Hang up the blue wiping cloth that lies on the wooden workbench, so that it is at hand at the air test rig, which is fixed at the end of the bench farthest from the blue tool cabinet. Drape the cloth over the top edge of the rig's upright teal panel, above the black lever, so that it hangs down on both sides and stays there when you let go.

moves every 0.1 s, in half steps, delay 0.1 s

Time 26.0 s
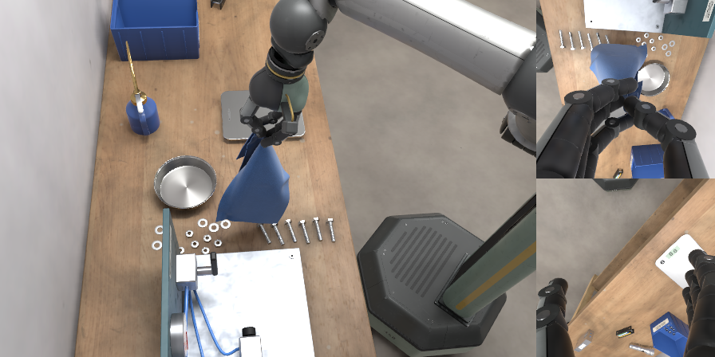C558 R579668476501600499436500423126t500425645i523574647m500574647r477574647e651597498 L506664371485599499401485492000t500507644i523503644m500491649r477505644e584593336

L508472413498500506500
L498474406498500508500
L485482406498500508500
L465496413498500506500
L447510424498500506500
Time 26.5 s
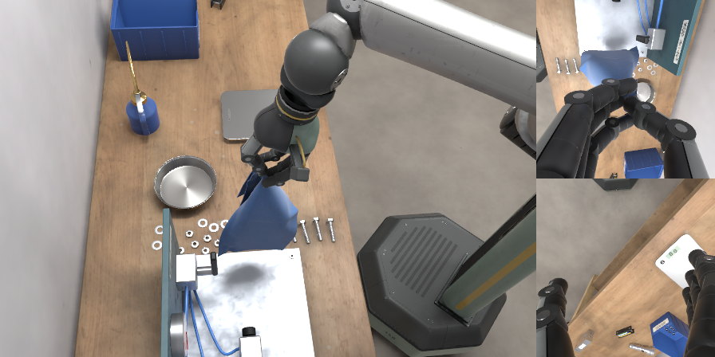C558 R579668476501600499436500423126t500425645i523574647m500574647r477574647e651597498 L506657347479598498403479492000t500507644i523503644m500491649r477505644e594593328

L431526443498500506500
L422538461498500508500
L420550473498498508500
L424558482500498508500
L433566493500500508500
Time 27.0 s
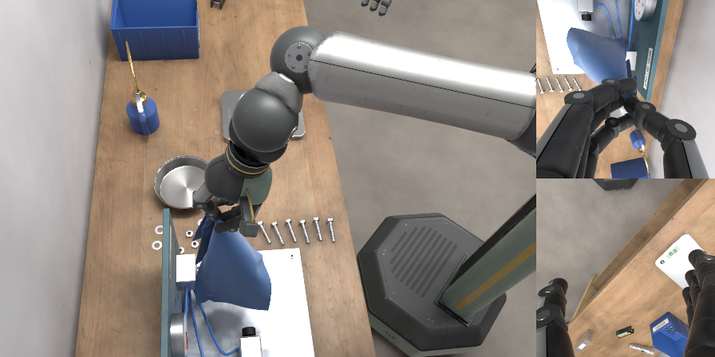C558 R579668476501600499436500423126t500425645i523574647m500574647r477574647e651597499 L486666332474597497404474492000t500507644i523503644m500492649r477505644e582599330

L439572503500500508500
L437568511500500508500
L430556513500500508500
L426540512499500510500
L424526511499500510500
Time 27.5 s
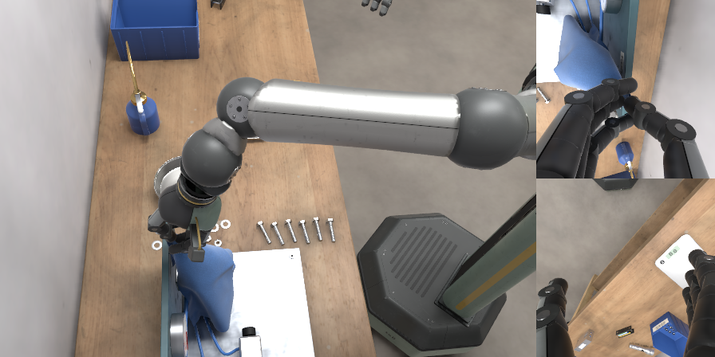C558 R579668476501600500436500423126t500425645i523574647m500574647r477574647e651597499 L467683331469595497405469492000t500507644i523503644m500492649r477505644e567610334

L425518508500500508500
L430516505500500508500
L438520505500500508500m500515494
L445524503500500508500
L454526501500500508500
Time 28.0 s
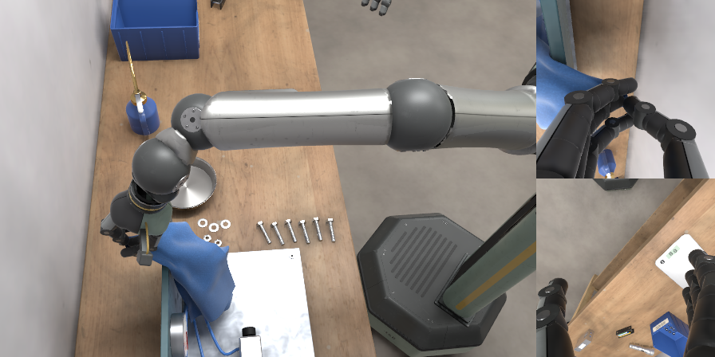C558 R579668476501600500436500423126t500425645i523574647m500574647r477574647e651597499 L447690333463593496408463493000t500507644i523503644m500491649r477505644e553622348

L459528499500500508500
L468528497500498506500
L474528497
L478524498e483558516
L484520499e491542504
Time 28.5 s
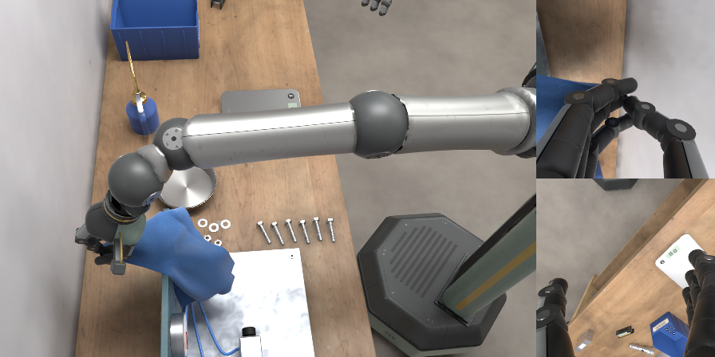C558 R579668476501600500436500423126t500425645i523574647m500574647r477574647e651597499 L435698332459591496409459492000t500506643i523503644m500491650r477505644e545638355

L496512501501502502500e496526499
Le498514499
hold
hold
hold
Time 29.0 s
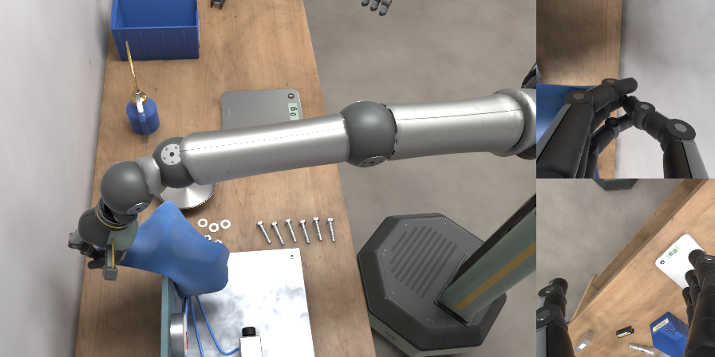C558 R579668476501600500436500423126t500425645i523574647m500574647r477574647e651597499 L432702332458591496410458493000t500506643i523503644m500491650r477505644e544642355

hold
L510498501
L512496501r500501500
hold
Li500501500
